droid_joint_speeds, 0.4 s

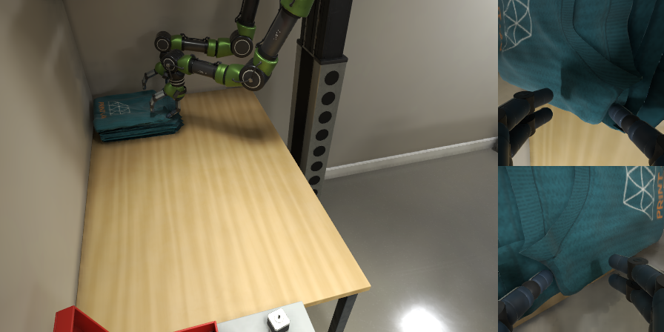R joints 10 7 93 0 -101 -10, 584 -293 922, 62 0 -79, 79 0 62, 59, tips 0 -39 145, 12 37 147, -12 37 147. L joints -36 18 78 1 -97 37, 564 -75 923, 62 0 -79, -79 -1 -62, 59, tips 0 39 146, 12 -38 147, -12 -38 147. Torso joints 749. Base. Camera 573 1290 1716, -22 -74 -64, -96 28 1

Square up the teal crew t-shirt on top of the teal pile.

[-0.01, 0.06, -0.07, 0.00, 0.01, 0.01, 0.53, 0.000, 0.000, 0.000, 0.000, 0.000, 0.000, 0.000, 0.000, 0.000, 0.02, 0.04, -0.05, 0.00, 0.01, -0.02, 0.53, 0.000, 0.000, 0.000, 0.000, 0.000, 0.000, 0.000, 0.000, 0.000, 0.000, 0.000, 0.000, 0.000]
